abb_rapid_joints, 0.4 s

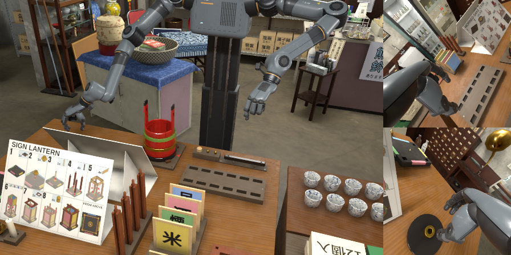R joints 24 46 -51 48 17 -47 102, 548 -570 119, 1 -4 -100, 38 -92 4, 48, tips 17 15 124, 26 79 125, 6 79 124, -13 40 67. L joints 38 87 -68 123 44 -31 44, 523 259 341, -1 0 -100, -91 42 0, 33, tips 17 -13 124, 27 -80 125, 6 -44 75, -13 -40 67. Torso joints 938. Base. Camera 1661 329 938, -82 -23 -51, -29 96 4
T_ROB_R: MoveAbsJ [23.6,46.1,-50.6,48.2,17.2,-47.5,102.4], vmax, fine, tool0;
T_ROB_R: g_MoveTo 47.6;
T_ROB_R: Set_thumb [16.8,14.8,123.7];
T_ROB_R: Set_index [26.5,79.0,124.9];
T_ROB_R: Set_middle [5.6,78.7,124.3];
T_ROB_R: Set_ring [-13.1,40.3,67.2];
T_ROB_L: MoveAbsJ [38.1,87.0,-68.4,122.7,44.5,-31.3,44.1], vmax, fine, tool0;
T_ROB_L: g_MoveTo 32.8;
T_ROB_L: Set_thumb [16.6,-12.6,123.9];
T_ROB_L: Set_index [26.5,-79.8,125.3];
T_ROB_L: Set_middle [5.6,-43.9,75.1];
T_ROB_L: Set_ring [-13.1,-40.2,66.8];
Set_torso [938.5];
Set_base [0.0,0.0,0.0];

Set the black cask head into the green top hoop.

T_ROB_R: MoveAbsJ [23.3,46.9,-50.6,49.6,17.0,-48.0,102.9], vmax, fine, tool0;
T_ROB_R: g_MoveTo 48.0;
T_ROB_R: Set_thumb [16.9,14.8,123.7];
T_ROB_R: Set_index [26.3,78.7,125.0];
T_ROB_R: Set_middle [5.6,78.9,124.3];
T_ROB_R: Set_ring [-13.1,40.3,67.3];
T_ROB_L: MoveAbsJ [38.8,87.4,-68.5,123.0,45.2,-31.6,43.9], vmax, fine, tool0;
T_ROB_L: g_MoveTo 33.0;
T_ROB_L: Set_thumb [16.5,-12.6,123.9];
T_ROB_L: Set_index [26.6,-80.1,125.5];
T_ROB_L: Set_middle [5.6,-43.9,75.2];
T_ROB_L: Set_ring [-13.3,-40.2,66.4];
Set_torso [929.7];
